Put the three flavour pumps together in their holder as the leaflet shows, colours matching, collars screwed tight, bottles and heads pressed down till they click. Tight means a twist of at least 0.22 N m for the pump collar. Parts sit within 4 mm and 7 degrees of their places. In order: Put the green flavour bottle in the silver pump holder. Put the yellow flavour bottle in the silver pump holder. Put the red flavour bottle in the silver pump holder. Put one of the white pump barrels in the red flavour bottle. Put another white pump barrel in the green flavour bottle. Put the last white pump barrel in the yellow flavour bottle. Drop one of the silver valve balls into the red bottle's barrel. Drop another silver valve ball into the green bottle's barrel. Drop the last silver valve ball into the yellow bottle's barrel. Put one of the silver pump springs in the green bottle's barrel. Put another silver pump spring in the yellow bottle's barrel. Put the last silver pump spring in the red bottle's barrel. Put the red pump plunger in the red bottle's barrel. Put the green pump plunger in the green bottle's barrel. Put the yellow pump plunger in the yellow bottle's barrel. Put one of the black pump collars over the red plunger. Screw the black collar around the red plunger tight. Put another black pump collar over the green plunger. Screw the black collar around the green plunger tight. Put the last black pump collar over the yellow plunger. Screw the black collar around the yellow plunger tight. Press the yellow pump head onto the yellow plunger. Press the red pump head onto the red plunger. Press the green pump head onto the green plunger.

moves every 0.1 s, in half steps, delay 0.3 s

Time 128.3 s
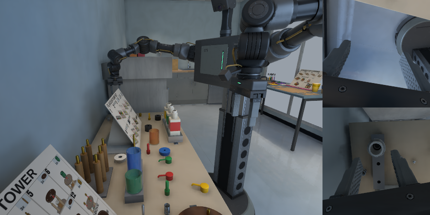C517 R409574586493597525595499531045e467483590 L564551378500600500487500599078e623471372

R499510506
R499522510
R498536514e498534514
R496544514
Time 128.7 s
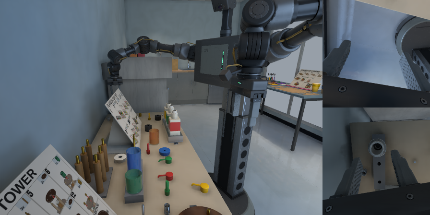C517 R408574587492597525595500531045e467484591 L564551378500600500487500599078e623470372

R499538510
R497524504
R500512500
hold
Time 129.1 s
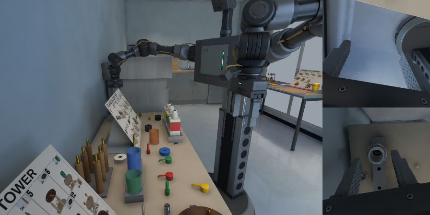C517 R408581589492597525595500531045e466490592 L564551378500600500487500599078e623471372

hold
hold
hold
hold
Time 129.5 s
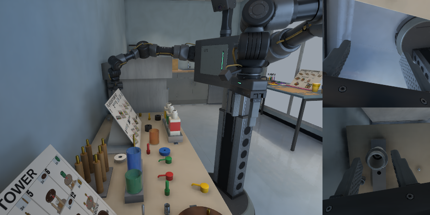C517 R408584589492597525595500531045e466492592 L564551377500600500487500599078e623471372

hold
hold
hold
R500500502500500502473
hold
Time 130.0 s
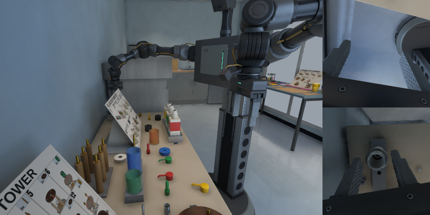C517 R408584589492597525595500531045e466491592 L564551378500600500487500599078e623471372

hold
hold
hold
hold
R502488500
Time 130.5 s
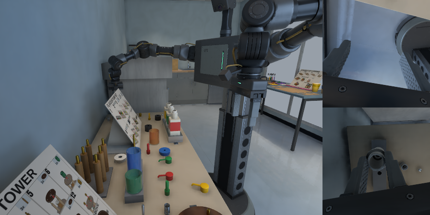C517 R408584590491596525595501531025e466491593 L564551378500600500487500599078e623471372

R502470500500500500504
R502438500
R502404498
R511392493
R524402485500504498500
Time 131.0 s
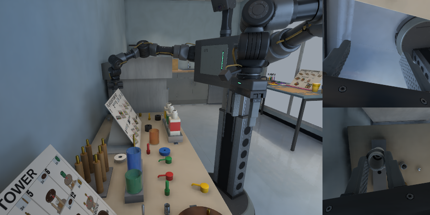C517 R408580590491596525595501531025e467487594 L564551378500600500487500599078e623471372

R547424470500508498500
R571448455500512498500e520448519
R590468444500514500500e522446517
R601478437500514498500e521446507
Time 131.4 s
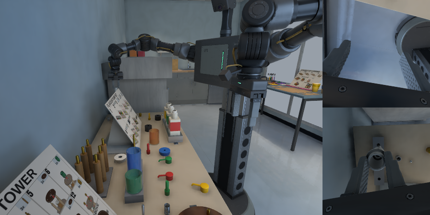C517 R411559588492597525595501530025e470475597 L564551378500600500487500599078e623471372

R608482434500516498500e519452497
R608482432500516498500e516454486
R608484432498518498500e515456478
R607482430498518498500e517452468
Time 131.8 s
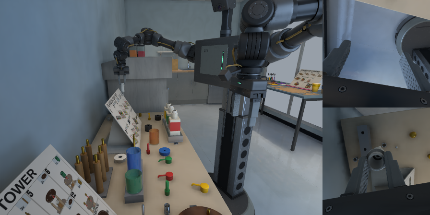C517 R430552576493596525598501521025e474464599 L564551378500600500487500599078e623470372

R606484432498516498500e513460463
R608482432500516498500e509470461
R608484432500516498500e508476459
R606484434498516498500e509478453
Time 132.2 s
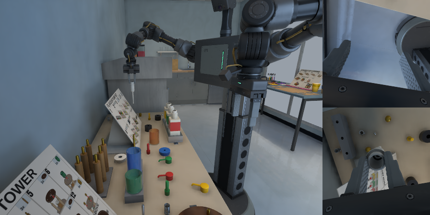C517 R451549562496597526600501509025e478454593 L564551378500600500487500599078e623470372

R606482432498516498500
R606482432500518498500
R606484432500518498500
R608484432500516498500
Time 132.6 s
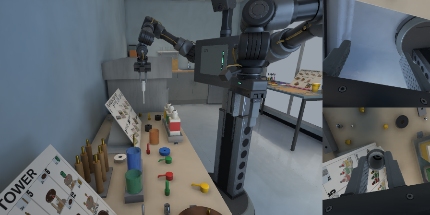C517 R473545549499597526600501499025e480449584 L564551378500600500487500599078e623471372

R604484434498516498500e519478432
R597484441498514498500e521480434
R579488452499512496500e519486446
R555492467501508496500e511494461
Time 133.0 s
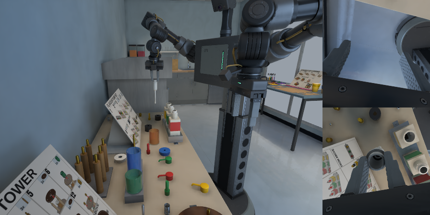C517 R494541535502597526599502487025e483445570 L564551378500600500487500599078e623471372

R529498480e507498479
R511500491498502498500e503500492
hold
hold
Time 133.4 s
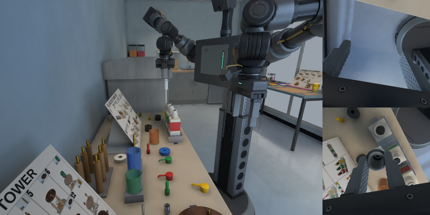C517 R508539526504597526598501480025e486443561 L564551377500600500487500599078e623471372

hold
R504502517
R508502533
R511504550
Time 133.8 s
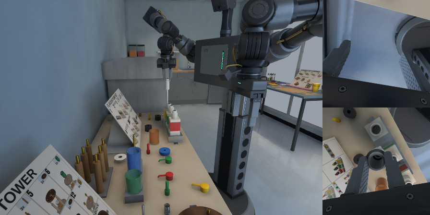C517 R509539526505597525598500480025e486443562 L564551378500600500487500599078e623471372

R512506556502500500500
R510514548
R506526529
R502550512
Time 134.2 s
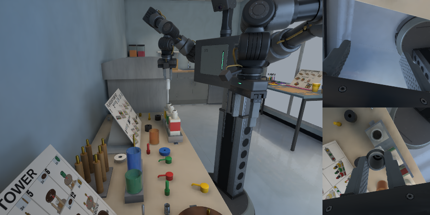C517 R511540533505597525598500480025e484443568 L564551377500600500487500599078e623471372

R500570502
R500582500
R500580502e471564460
R500568502e478554469
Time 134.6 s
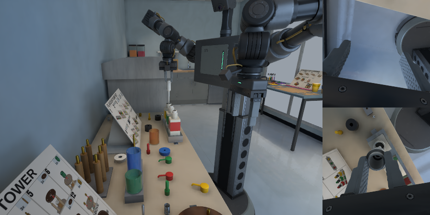C517 R512547539505596526598500480025e480450566 L564551378500600500487500599078e623471372

R500552500e483544477
R502534500
R500522500
R500518500
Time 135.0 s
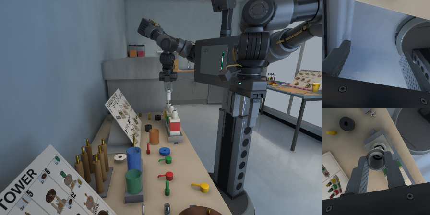C517 R512562539505596526598500480025e475462559 L564551378500600500487500599078e623471372

R500518500
R500512500
R500506500
hold
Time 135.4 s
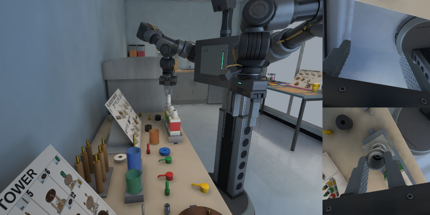C517 R512568539505596526598500480025e473466557 L564551378500600500487500599078e623471372

hold
R500510500
R500524500
R500538502
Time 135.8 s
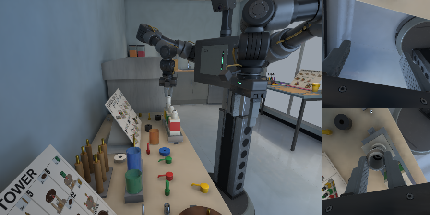C517 R512569539505596526598500480025e473467557 L564551378500600500487500599078e623471372

R500546502
R500540500
R500526500498500500517
R500512500
